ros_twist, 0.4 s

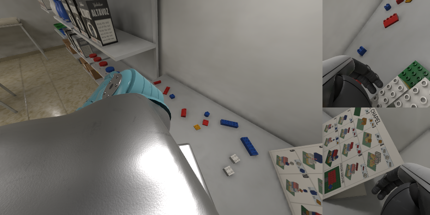R 469 -300 238, 0 0 -100, 96 29 0, 51, tips 15 14 124, 21 80 125, 4 79 125. L 47 617 55, 0 1 -100, -99 -13 0, 40, tips 14 -19 124, 24 -74 125, 6 -74 125. Base. Head 78 49. Camera 91 77 583, 14 65 -75, 98 -21 0

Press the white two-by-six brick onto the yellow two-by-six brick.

right_twist: {linear: {x: 0.000, y: 0.000, z: 0.000}, angular: {x: 0.00, y: 0.00, z: 0.00}}
right_gripper: {position: 0.051}
right_thumb: {thumb_x: 0.000, thumb_y: 0.000, thumb_z: 0.000}
right_index: {index_x: 0.000, index_y: 0.000, index_z: 0.000}
right_middle: {middle_x: 0.000, middle_y: 0.000, middle_z: 0.000}
left_twist: {linear: {x: 0.002, y: 0.001, z: 0.044}, angular: {x: 0.00, y: 0.00, z: 0.00}}
left_gripper: {position: 0.045}
left_thumb: {thumb_x: 0.001, thumb_y: -0.003, thumb_z: 0.000}
left_index: {index_x: 0.000, index_y: 0.000, index_z: 0.000}
left_middle: {middle_x: 0.000, middle_y: 0.005, middle_z: 0.000}
cmd_vel: {linear: {x: 0.000, y: 0.000}, angular: {z: 0.000}}
head: {pan: 0.00, tilt: 0.00}
